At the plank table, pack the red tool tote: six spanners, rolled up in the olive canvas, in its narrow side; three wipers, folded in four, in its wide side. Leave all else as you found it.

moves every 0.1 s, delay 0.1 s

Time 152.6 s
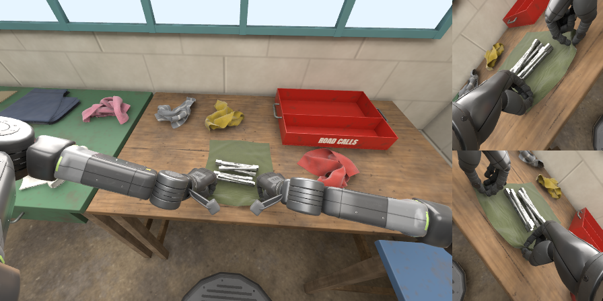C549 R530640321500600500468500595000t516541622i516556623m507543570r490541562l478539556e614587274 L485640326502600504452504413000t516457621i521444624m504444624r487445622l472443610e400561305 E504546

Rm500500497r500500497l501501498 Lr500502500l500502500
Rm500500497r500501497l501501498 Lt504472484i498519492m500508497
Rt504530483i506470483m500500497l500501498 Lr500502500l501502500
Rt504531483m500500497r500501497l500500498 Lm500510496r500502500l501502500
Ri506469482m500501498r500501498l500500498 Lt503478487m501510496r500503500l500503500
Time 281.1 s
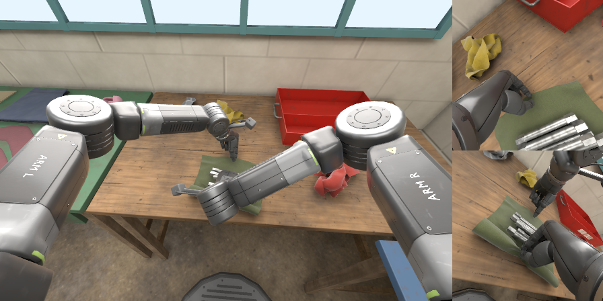C549 R499637323502600507523493597000t516534624i521546624m505544624r487558620l473549609e563559309 L509639364513593467475471408000t515464624i516444625m506456574r490460566l479461559e433560318 E504546

hold
hold
R500499497 L499500499501500500500t500501500i498488502
R499498495499500501500 L500499498503500500500t500503500i498486502
R498498491 L500497497506500500500i498486502
R498498488498500500500 L500495495508501500500i498486502e495489500
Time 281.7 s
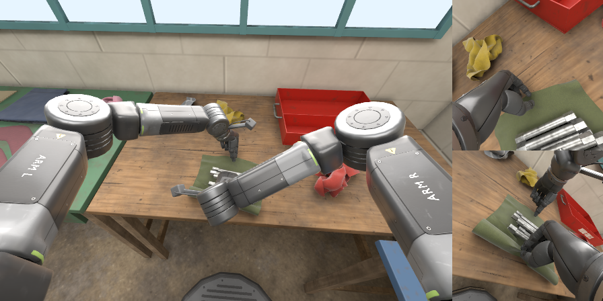C549 R499637322501600506523494597000t516534624i521546624m505544624r487558620l473549609e563560309 L509639364513594469475473407002t515466624i516440626m506456575r490460566l479461559e433559317 E504546

R498498485497500500500 L500494494508501500500t500503500i498486501
R498498483497500501500 L500494494508500500500i499496500
R498498483497500501500 L500495494506500500500t500505500i501504498
R498497486497500501500 L500497494505500499500t500503500i501507498
R498497490t501516495i499493497m499500499l499502500 L500499495504500499500t500506500i501502499
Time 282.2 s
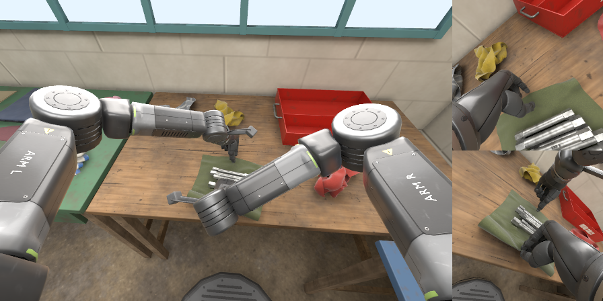C549 R497636315500600501523499597000t516534624i521547624m505544624r487558620l473549609e562560309 L508637362513597481474485405012t515470624i515431626m506456575r490460566l479461559e429555317 E504546

R499498494498500500500t500509499i500504501m499508501r500499501l499505500 L499500495504500499500
R500498496498500500500t500500501i500512501m499512501r500503501l500511500 L499499495504500499500t500506500i500496500
R500498498498500500500t500504500i500508500m500511502r500498501l500506500 L500499495504500499500t501503500i500498500
R500497500498500501500t500496500i500514499m500512501r500503500l500509500 L500499495504500499500t501505500i500495500
R501497501t500499500i500504500m500505501r500499500l500503500 L500500495504500499500t500502500i500498500
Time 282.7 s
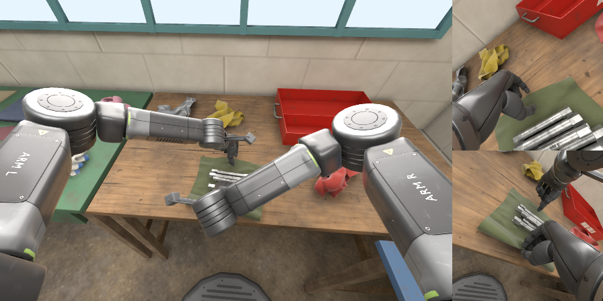C549 R497636312500600498523502597003t515537624i521556625m504554625r487558622l472558609e562560309 L508637360515598489474493404019t515477624i515430625m506456575r490460566l479461559e427556316 E504546

R501496500499500500500t500494500i500506500m500507500r500506500l500507500 L500500496503500499500t500505500i500495500
R500496500499500500500t500496500i500501500m500503500r500504500l500504500 L500500495503500499500t500502500i500498500
R500495500499500501500t500491500i500507500m500508500r500509500l500508500 L499500494503500499500t500504500i500496500
R501495501499500501500t500497500i500502500m500503500r500502500l500502500 L499502493t500503500
R501495500498500500500t500494500i500506500m500507500r500506500l500506500 L499502493501500500500
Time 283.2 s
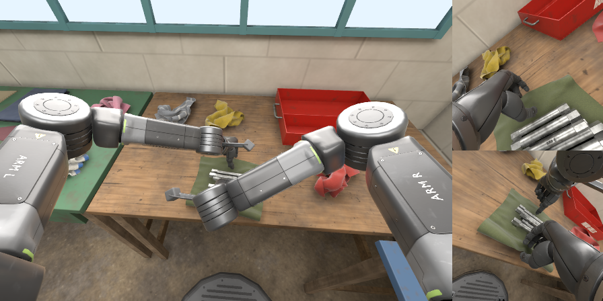C549 R497634313498600495523505597021t515529624i521565625m504565625r487566622l472567609e564559309 L508638358517598494474499404027t515482624i515424625m506456575r490460566l479461559e424558316 E504546

R501496500t500498500i500502500m500503500r500502500l500502500 L499503493
R501496500499500500500t500492500i500507500m500507500r500508500l500508500 L499503494
R501495500t500497500i500502500m500502500r500502500l500503500 L499503495e500500500
R501495500499500501500t500493500i500507500m500506500r500507500l500507500 L500503496
R500495500t500498500i500502500m500502500r500502500l500502500 L501503497t500503500
